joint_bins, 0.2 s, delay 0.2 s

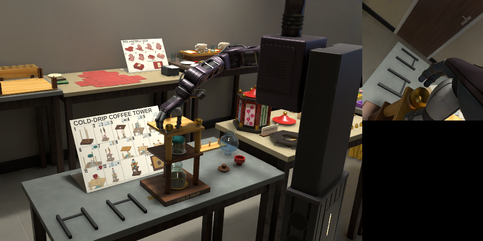R joints 80 9 -100 105 52 -51 42, 396 172 302, 1 1 -100, 40 92 1, 52, tips 13 7 105, 20 72 105, 6 72 106, -8 35 50, -18 34 46. Torso joints 793. Base. Camera -463 1128 777, 61 -72 -33, -76 -65 3

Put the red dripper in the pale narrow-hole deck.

137 132 134 137 136 119 131 235 128 121 128 128 135 128 128 135 128 128 128 129 128 128 128 128 128 128 128
